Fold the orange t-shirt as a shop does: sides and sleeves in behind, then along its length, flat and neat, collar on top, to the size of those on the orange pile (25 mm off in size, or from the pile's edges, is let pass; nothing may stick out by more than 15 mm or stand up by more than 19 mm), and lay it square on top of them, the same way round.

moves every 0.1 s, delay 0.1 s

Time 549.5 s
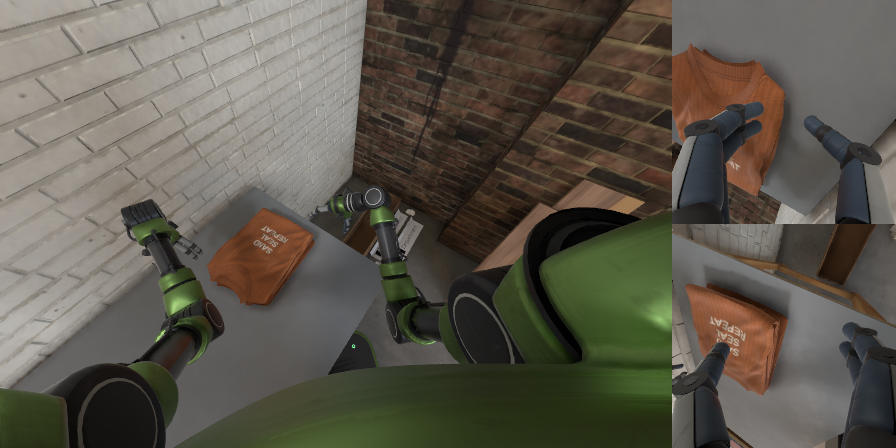C558 R497679364460591508590541482125t500429646i512571646m488570647e552655273 L373687337530594486414533539044t500531645i512470646m488469647e421644268 E485558

L518502522497500493500i500500501m500501500
L518502522497500493500t500501500i500499500
L518503522497500492500
L518504522497501493500
L517505522497500493500
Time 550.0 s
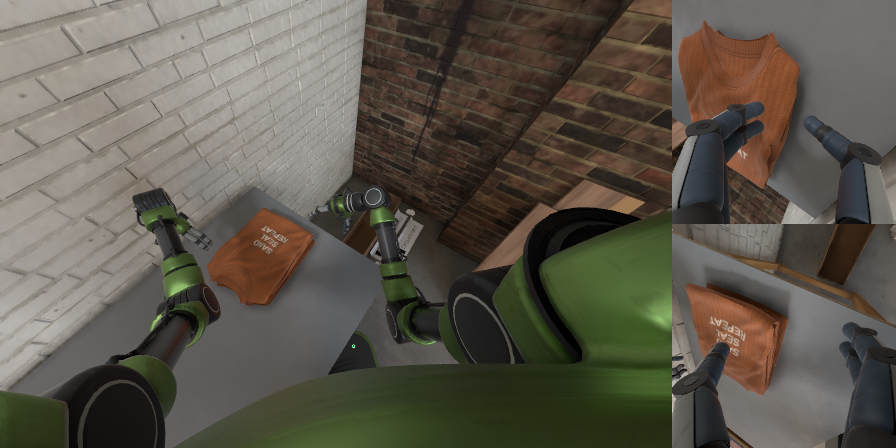C558 R497679364460591508590541482125t500429646i512571646m488570647e552655273 L380688345539590481418544538044t500531645i512470647m488470646e419639276 E485558

L517505521497501493500
L516506519497500493500
L515506517497500493500
L514507515497500493500
L513508513498500493500
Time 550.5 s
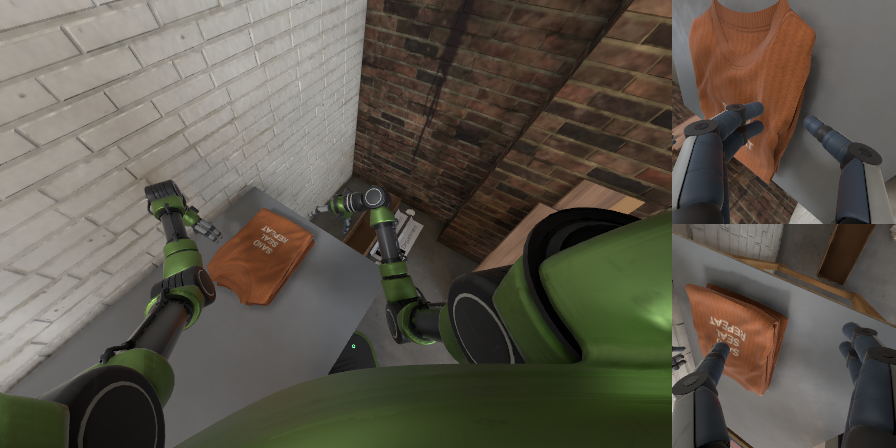C558 R497679363460591508590541482125t500429646i512571646m488570647e552655273 L386691353548585477423553536044t500531645i512470646m488470646e416632285 E485558

L511510509498500494500
L510512506
L509514503499500497500
L508516501500500499500
L507515499
